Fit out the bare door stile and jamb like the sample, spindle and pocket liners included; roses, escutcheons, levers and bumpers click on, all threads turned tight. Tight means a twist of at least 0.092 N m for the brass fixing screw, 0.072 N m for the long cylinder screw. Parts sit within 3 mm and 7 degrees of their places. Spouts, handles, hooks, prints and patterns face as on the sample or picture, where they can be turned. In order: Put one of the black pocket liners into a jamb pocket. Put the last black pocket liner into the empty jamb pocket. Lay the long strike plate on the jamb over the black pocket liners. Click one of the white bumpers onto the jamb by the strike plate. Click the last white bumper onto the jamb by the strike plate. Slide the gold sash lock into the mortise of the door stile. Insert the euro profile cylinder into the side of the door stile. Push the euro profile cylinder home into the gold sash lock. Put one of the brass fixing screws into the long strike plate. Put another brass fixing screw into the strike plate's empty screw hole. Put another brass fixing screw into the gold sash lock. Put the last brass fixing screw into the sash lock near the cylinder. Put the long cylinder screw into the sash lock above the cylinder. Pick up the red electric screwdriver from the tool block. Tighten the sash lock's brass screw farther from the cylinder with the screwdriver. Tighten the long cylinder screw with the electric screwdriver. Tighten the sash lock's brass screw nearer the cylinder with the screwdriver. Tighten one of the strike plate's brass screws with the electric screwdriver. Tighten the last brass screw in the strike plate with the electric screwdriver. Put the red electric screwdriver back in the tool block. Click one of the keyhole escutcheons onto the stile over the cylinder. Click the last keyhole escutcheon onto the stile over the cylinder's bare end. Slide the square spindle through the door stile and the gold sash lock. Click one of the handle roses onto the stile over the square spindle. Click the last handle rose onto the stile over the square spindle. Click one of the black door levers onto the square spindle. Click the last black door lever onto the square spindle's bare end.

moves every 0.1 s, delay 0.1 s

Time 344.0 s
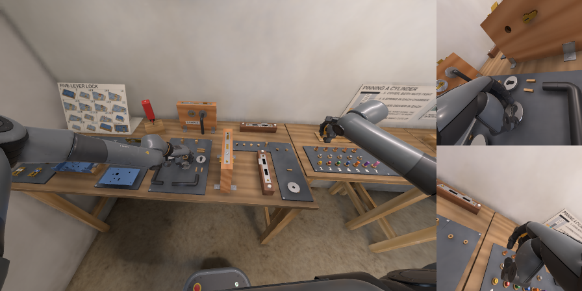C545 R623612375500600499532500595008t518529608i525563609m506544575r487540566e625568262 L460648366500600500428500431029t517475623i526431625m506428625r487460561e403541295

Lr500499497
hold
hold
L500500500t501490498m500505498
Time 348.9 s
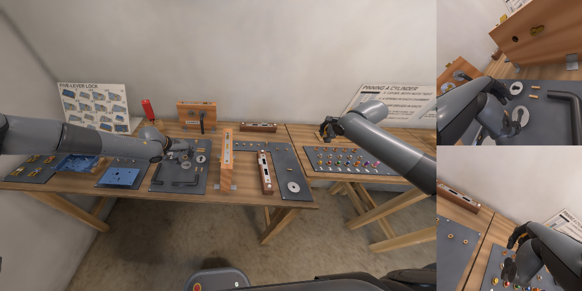C545 R623611375500600499532501595008t518529608i525563609m506544575r487540566e625567262 L460640366500600499430499429047t517485623i526421625m506421625r487460566e402535293

L499518500
L500512500
L501507500
hold
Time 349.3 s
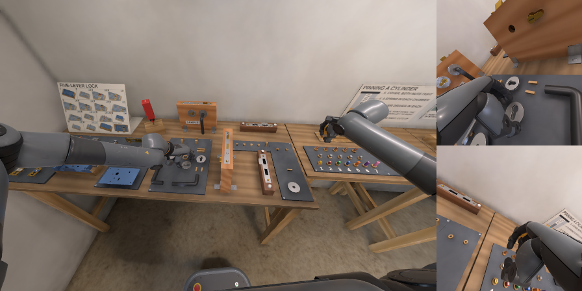C545 R623611375500600499532500595008t518529608i525563609m506544575r487540566e626567262 L460647366500600499432499427047t517485623i526421625m506421625r487460566e400544293

L500501500
hold
hold
Lt500497500i500503500m500503500
Lt500495500i500505500m500505500
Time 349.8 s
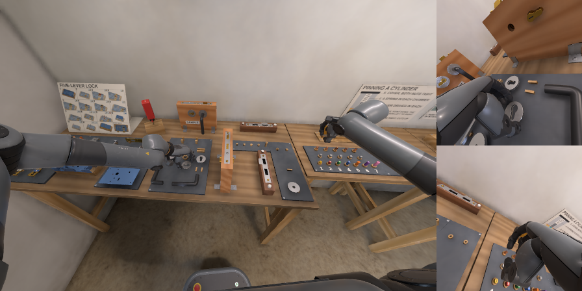C545 R624611375500600499532500595008t518529608i525563609m506544575r487540566e626567262 L460647366500600499432499427047t517485623i526422625m506421625r487460566e400545293

Lt500495500i500505500m500505500
Lt500496500i500505500m500505500
Lt500496500i499505500m500505500
Li499505500m500505500
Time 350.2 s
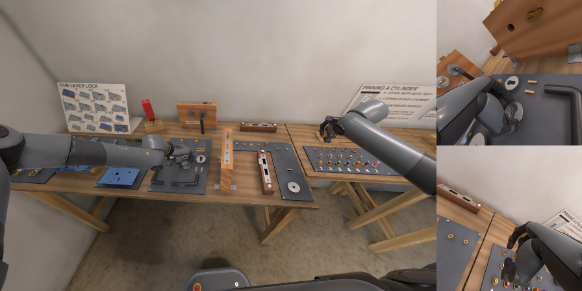C545 R623611375500600499532500595008t518529608i525563609m506544575r487540566e625567262 L460647366500600499432499427035t517480623i526428625m506428625r487460566e400545293

Lt500497500i499505500m500505500
Lt500496500i499506500m500505500
Lt500501500i499506500m500500499
Li499506500
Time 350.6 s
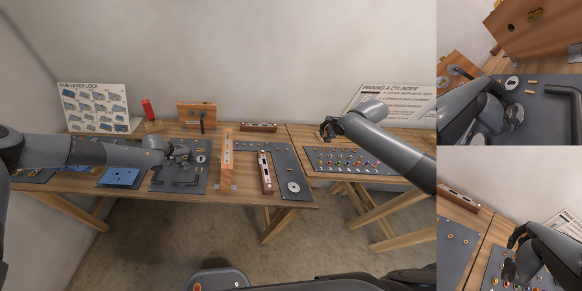C545 R623611375500600499532500595008t518529608i525563609m506544575r487540566e625567262 L460647366500600499432499427029t517478624i525434625m506431625r487460566e400545293

Lt500495499i500502499m500503499
Lt501488498i500504498m500506499r500500498
Lr500500497
Lt501491499i500504499m500502500
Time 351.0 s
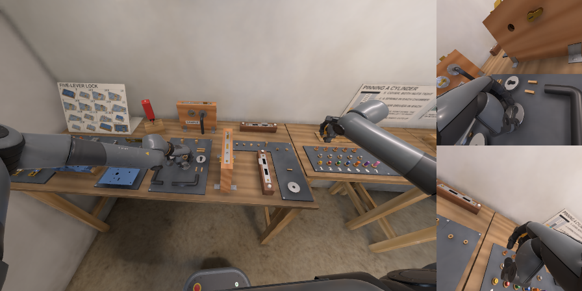C545 R623611375500600499532500595008t518529608i525563609m506544575r487540566e625567262 L460647366500600499432499427027t517478624i525433625m506435624r487460565e400545293

Lr500500497
Lr500500497
hold
Lr500500497
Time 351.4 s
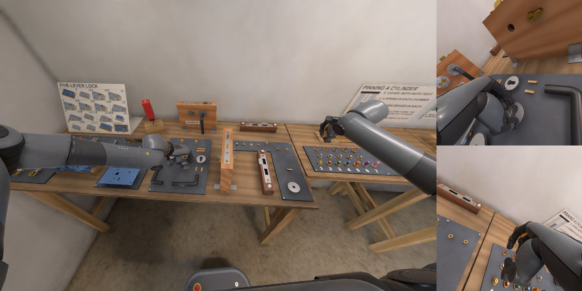C545 R623611375500600499532500595008t518529608i525563609m506544575r487540566e625567262 L460647366500600499432499427026t517476624i525432625m506436624r487460562e400545293

hold
hold
Lr500499498
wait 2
L500495500r500499499
L500490499
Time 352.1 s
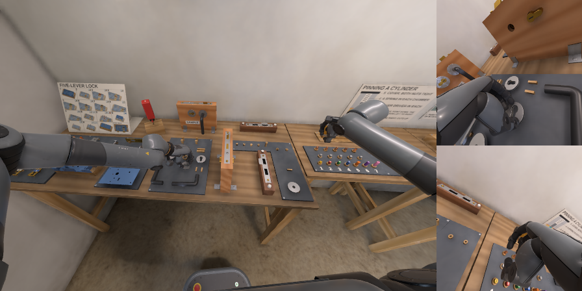C545 R623611375500600499532500595008t518529608i525563609m506544575r487540566e626567262 L460647366500600499432499427026t517476624i525432625m506436624r487459558e400545293

L500485500
L500482500
L501481499498497498500
L502483499495494495500e504482500
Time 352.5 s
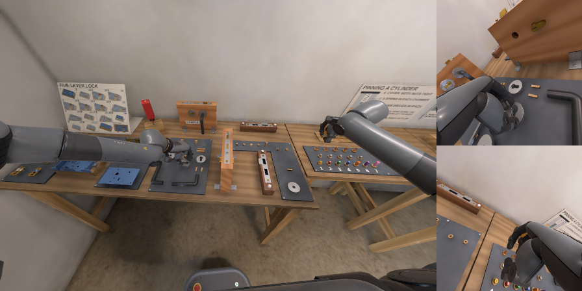C545 R623611375500600499532500595008t518529608i525563609m506544575r487540566e625567262 L460640366500600499432500427026t517476624i525432625m506436624r487458557e400540292

L503489499491492492500e503491501
L504494499489491490500
L504497498488490489500
L504497499488489489500
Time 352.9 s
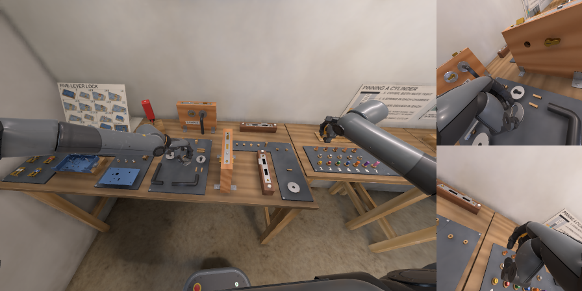C545 R623612375500600499532500595008t518529608i525563609m506544575r487540566e625568262 L462637365514598487441497419026t517476624i525432625m506436624r487458557e400537292

L504497498488489489500
L504497498489489489500
L504498498489489489500
L504498498489490489500
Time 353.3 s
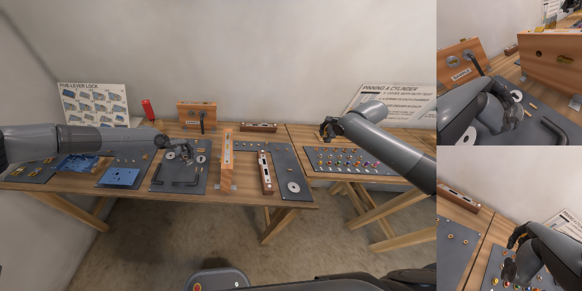C545 R623611375500600499532500595008t518529608i525563609m506544575r487540566e625568262 L465635364533591474454492412026t517476624i525432625m506436624r487458557e398542291

L504498498488490489500
L503498498488489489500
L504498498489489489500
L504498498489489489500
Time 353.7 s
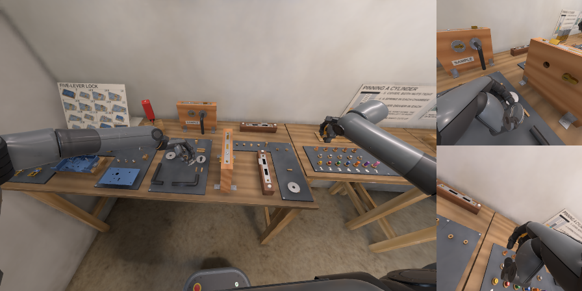C545 R623611375500600499532500595008t518529608i525563609m506544575r487540566e625568262 L467634363552579466467482407026t517476624i525432625m506436624r487458557e396547289

L504498497489489489500
L504498497489490489500
L504498497489490489500
L504499497488489489500e497506497
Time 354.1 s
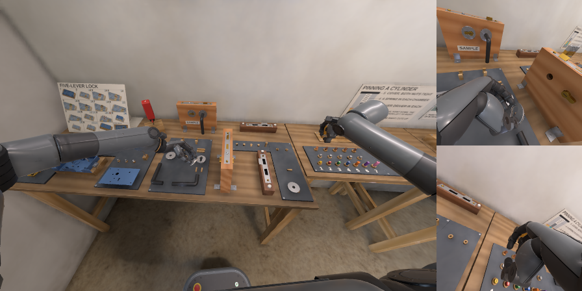C545 R623611375500600499532500595008t518529608i525563609m506544575r487540566e625568262 L469633362569563464477472407026t517476624i525432625m506436624r487458557e394551288

L504499497488489489500e496508495
L505499497489489489500e494514492
L505498496489489489500e493517490
L506498495489490488500e493516489
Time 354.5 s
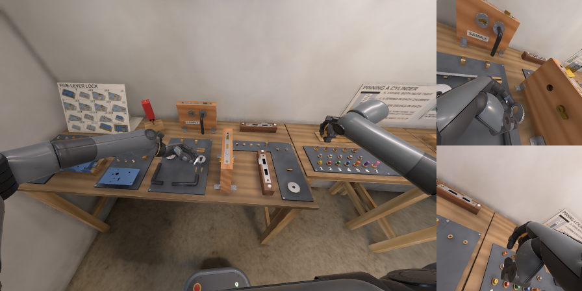C545 R623611375500600499532500595008t518529608i525563609m506544575r487540566e625567262 L472631361583545468487459410026t517476624i525432625m506436624r487458557e393555286

L508496494489490488500e494513490
L512495493488489489500e494510490
L515494492488489489500e494509490
L517493491489489489500e496507493
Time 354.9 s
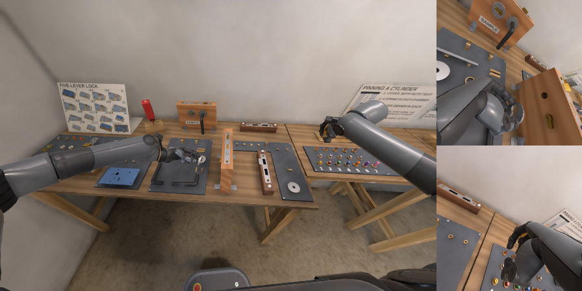C545 R624611375500600499532500595008t518529608i525563609m506544575r487540566e626568262 L477629358594525476493445417026t517476624i525432625m506436624r487458557e390561281

L518492489489490489500e496506493
L520490489489490489500e497503495
L524491489490491490500
L526493490492492492500
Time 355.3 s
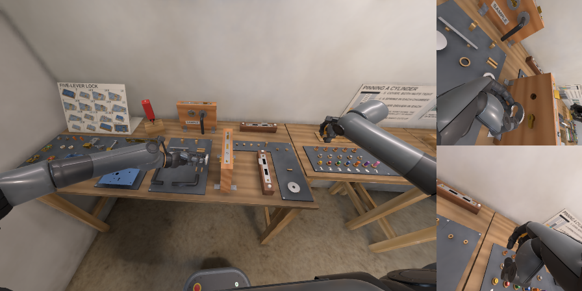C545 R624611375500600499532500595008t518529608i525563609m506544575r487540566e626568262 L485625355599506488495433426026t517476624i525432625m506436624r487458557e389564279

L522496494495496495500
L516499497
L509500499500500500500
L505500499
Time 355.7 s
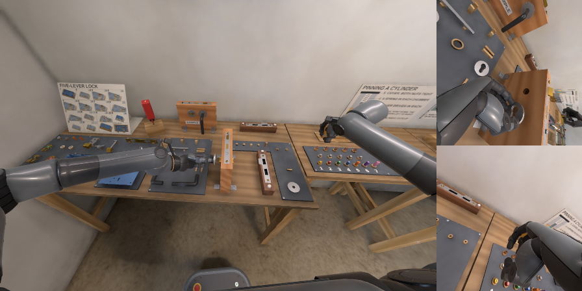C545 R623611375500600499532500595008t518529608i525563609m506544575r487540566e625568262 L493623353600499493495429429026t517476624i525432625m506436624r487458557e390562282

hold
L501499500
hold
hold
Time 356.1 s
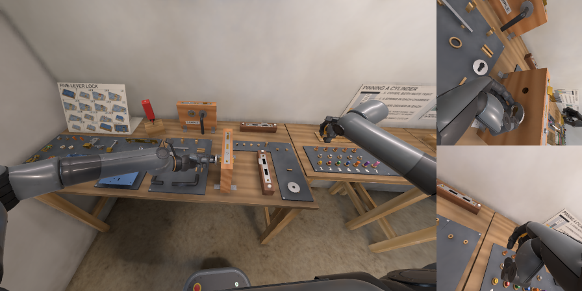C545 R623611375500600499532500595008t518529608i525563609m506544575r487540566e625568262 L494623353600500493495429429026t517476624i525432625m506436624r487458557e391562283

hold
L502500500498500500500
L504499500496500500500
L506499500496500500500
L505499501496500500500
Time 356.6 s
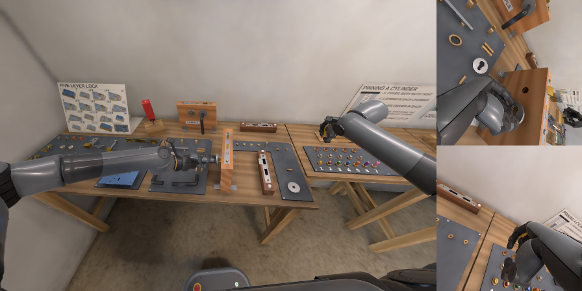C545 R624611375500600499532500595008t518529608i525563609m506544575r487540566e626568262 L496623353600499493495427432026t517476624i525432625m506436624r487458557e392560284

L503500500e501501501
Le500504499
hold
L500499500
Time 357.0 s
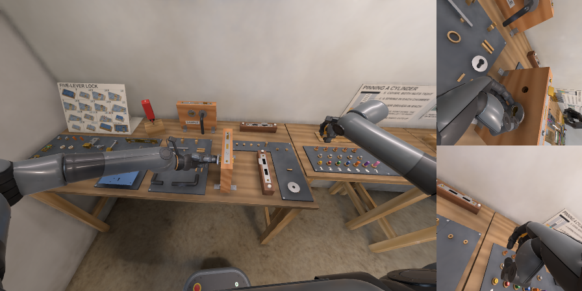C545 R623611375500600499532500595008t518529608i525563609m506544575r487540566e625568262 L497623353600499493495425434026t517476624i525432625m506436624r487458557e393560285

hold
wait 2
L501500500
L502500500
L503500500
